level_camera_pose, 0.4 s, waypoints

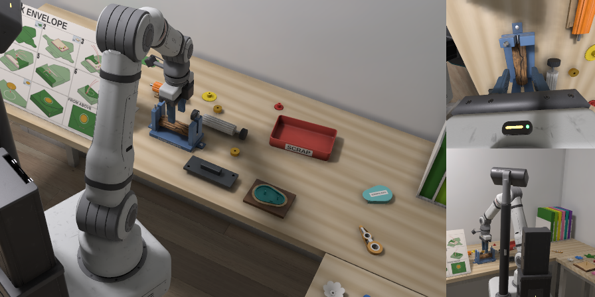R -66 1116 1256, 0 100 0, 46 0 89, 44. Base. Camera 1205, 4 70 71, 100 -6 0
R484779564500600500546500589044 B500500500

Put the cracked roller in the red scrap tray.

R484790564500600500546500589044
